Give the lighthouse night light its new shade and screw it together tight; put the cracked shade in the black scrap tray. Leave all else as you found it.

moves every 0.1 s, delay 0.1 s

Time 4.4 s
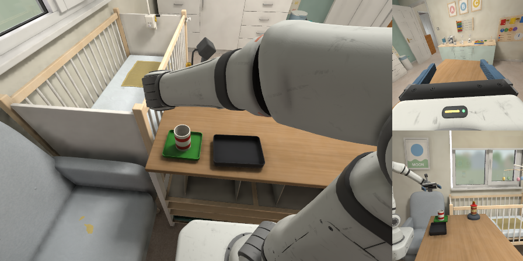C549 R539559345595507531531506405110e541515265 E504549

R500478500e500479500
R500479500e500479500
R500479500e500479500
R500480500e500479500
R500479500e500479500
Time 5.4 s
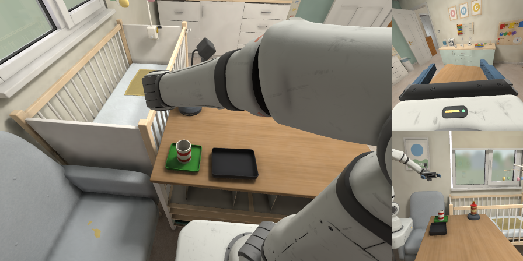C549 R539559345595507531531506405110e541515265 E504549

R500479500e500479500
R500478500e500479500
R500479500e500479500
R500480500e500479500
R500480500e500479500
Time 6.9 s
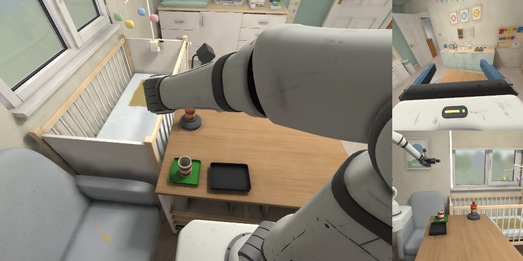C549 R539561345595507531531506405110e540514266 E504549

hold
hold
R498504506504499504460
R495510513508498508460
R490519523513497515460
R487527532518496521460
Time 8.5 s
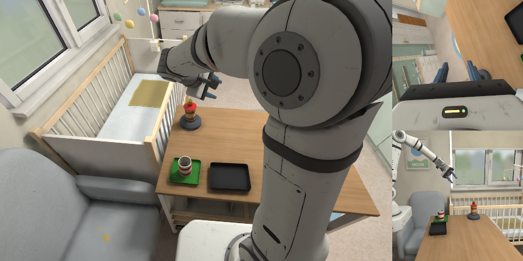C549 R517602392552571548458570442045e527519291 E504549

R480534539503515528500
R480534539501516528500
R480534539499517526500
R480533538496519524500
R480533537494520522500
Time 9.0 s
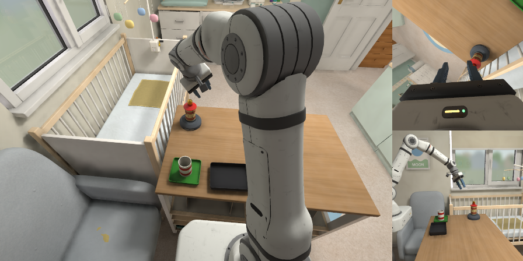C549 R507619411528588537419543460045e523526308 E504549

R480533537492520521500
R481533537491521518500
R482532536489522516500
R482531534488521513500
R484527531488519510500
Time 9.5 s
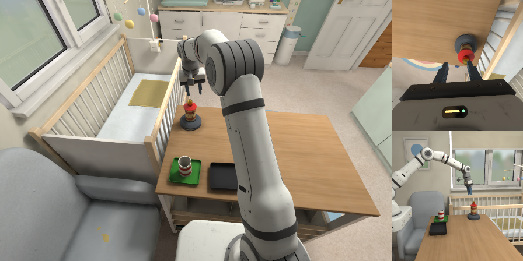C549 R496636430507599513401508493045e520547335 E504549

R489520522491514506500
R493512514494509503500
R496504507
R498501502500501501500
hold
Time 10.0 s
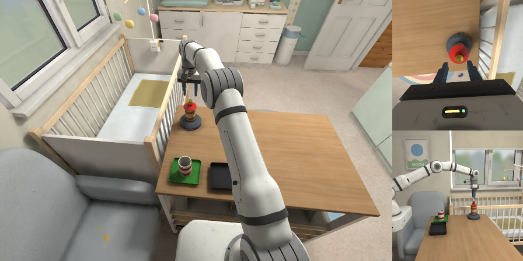C549 R492644439500600500401500511045e518570350 E504549

hold
R500500500500500500500
hold
hold
hold
R500503500
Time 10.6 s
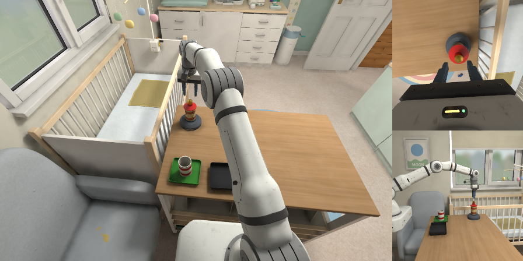C549 R491644439500600500401500512045e518570351 E504549

R499508501
R498515501
R498519502500500500493
R498520501
R499519500
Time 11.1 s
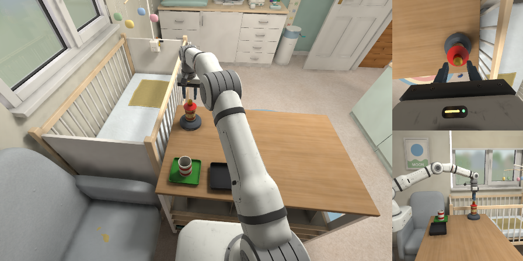C549 R491652439500600500401500512038e517574352 E504549

R500515500
R500510500
R500505500
hold
hold
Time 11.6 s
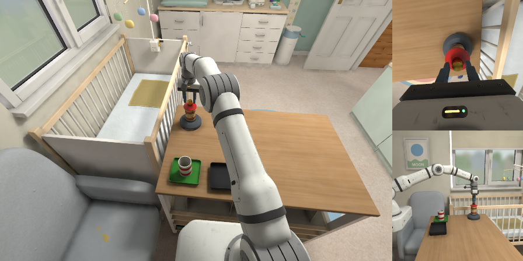C549 R491657439500600500401500512038e517576353 E504549

R500500500500500500461
R500500500
hold
hold
hold
hold
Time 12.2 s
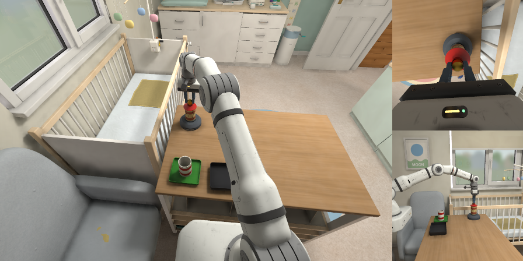C549 R491657439500600500401500512026e517576353 E504549

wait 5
R500501500
R500503500500496500500
R500503500500475500500
R500503500500452500500
R500503499500441500500
R500503499500439500500
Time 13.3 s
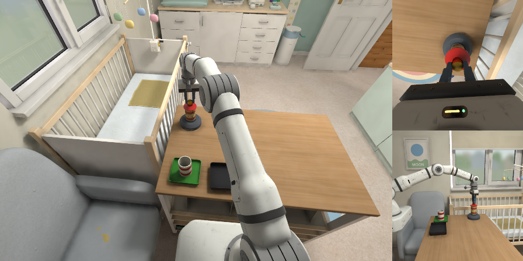C549 R491657440500600500403500478026e517576353 E504549

R500502499500438500500
R500502499499438499500
R500502499500441499500
R500502500500444500500
R500501500500445500500
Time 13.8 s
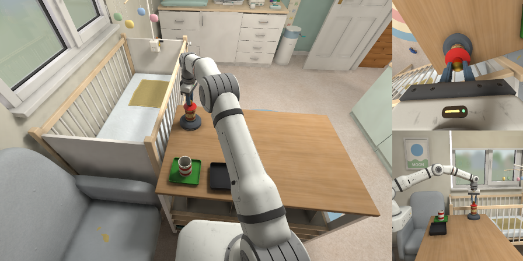C549 R491657440500600500486500401025e517576353 E504549

R500501500500446500500
R500500500500446500500
R500500500500446500500
R500499500500446500500
R500499500500447500500
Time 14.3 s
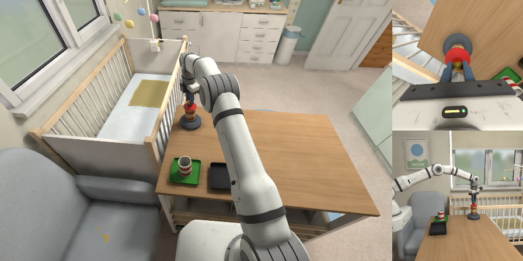C549 R491657440500600500575500434025e517576353 E504549

R500499500500447500500
R500498500500450500500
R500498500500468500500
R500498500500488500500
hold
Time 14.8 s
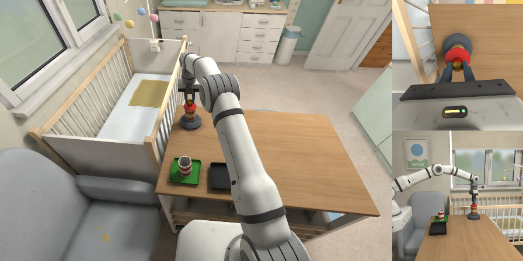C549 R491657439500600500600500503025e517576353 E504549

hold
R500498500500502500510
R500498500500508500508
R500498500500528500500
R500500499500548500500
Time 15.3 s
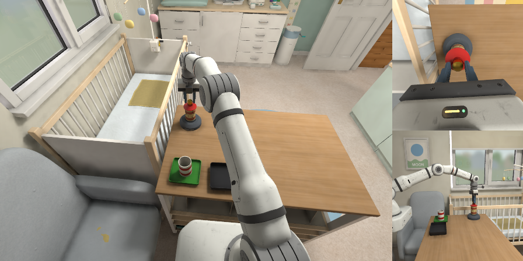C549 R491657440500600500600500496033e517576353 E504549

R500501499500558500500
R500500500500560500500
R500500500500561500500
R500500500500561500500
R500500499500561500500
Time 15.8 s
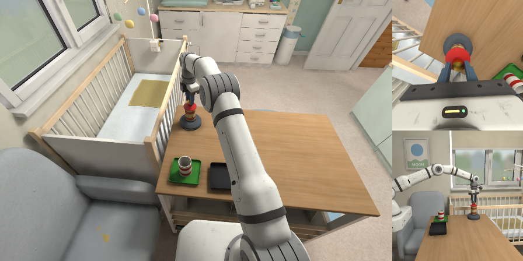C549 R491657440500600500544500410033e517575353 E504549

R500500499500560500500
R500500500500560500500
R500499500499560500500
R500499500499561500500
R500500500500561500500
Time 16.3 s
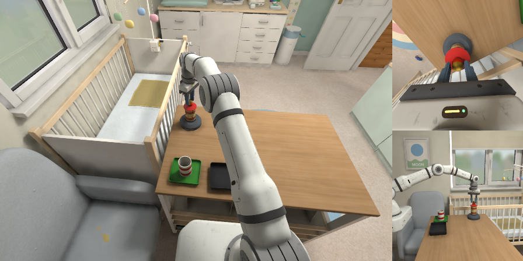C549 R491657439500600500439500420033e517576353 E504549

R500500499500560500500
R500500499500560500500
R500500500500561500500
R500500500500561500500
R500499500500560500500
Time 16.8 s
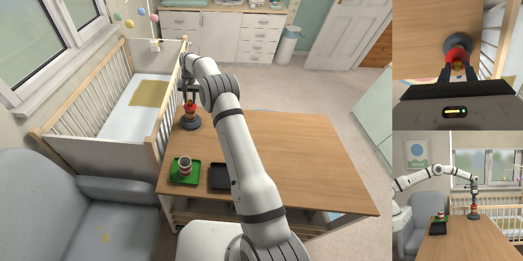C549 R491657439500600500402500520033e517576353 E504549

R500499500500560500500
R500500500500560500500
R500500500500561500500
R500500499500561500500
R500500499500560500500
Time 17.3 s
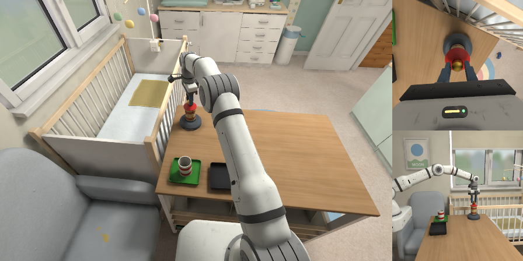C549 R491657440500600500474500597033e517576353 E504549

R500500500500560500500
R500499500501561500500
R500499500500561499500
R500499499500556500467
R500500500500533500500
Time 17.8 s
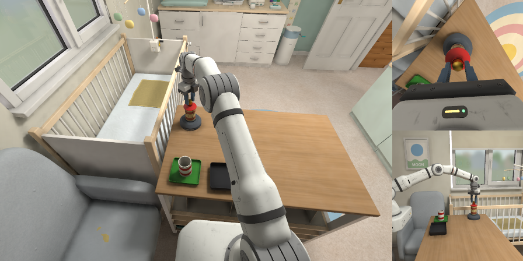C549 R490657440500600500575500567033e517576353 E504549

R501500500500505500500
R500500500500475500500
R500500500500452500500
R500500500500441500500
R500500500500439500500
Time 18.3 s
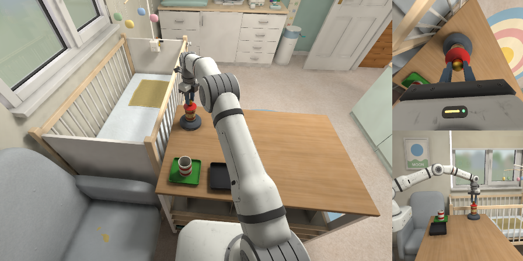C549 R491657439500600500553500585026e517576353 E504549

R500500500500440500500
R500500500500440500500
R500500500500439500500
R500500500500439500500
R500500500500440500500
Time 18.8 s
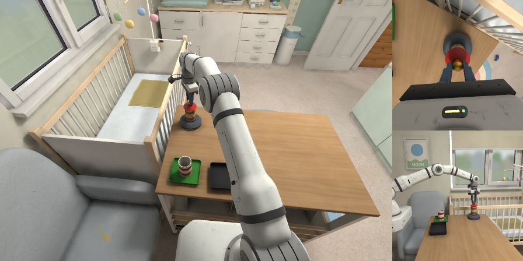C549 R491657440500600500447500585026e517576353 E504549

R500500500500440500500
R500500500500439500500
R500500499500439500500
R500500499500440500500
R500500499500440500500
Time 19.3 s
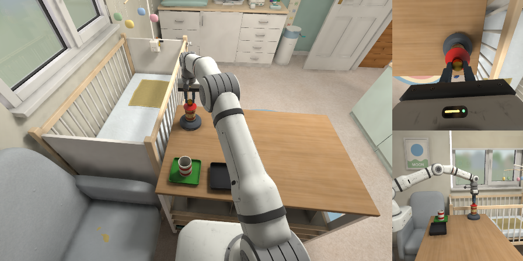C549 R491657439500600500402500480026e517575353 E504549

R500500499500439500500
R500500499500439500500
R500500500500440500500
R500500500500440499500
R500500500500439500500
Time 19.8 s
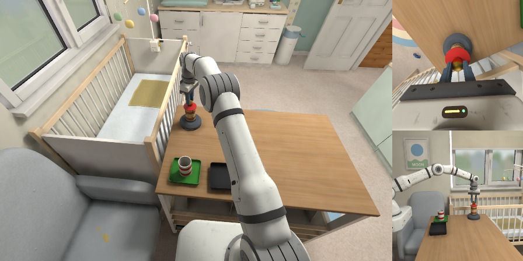C549 R491657440500600500464500407026e517575353 E504549

R500500500500439500500
R500500500500440500500
R500500500500440500500
R500500500500439500500
R500500500500439500500
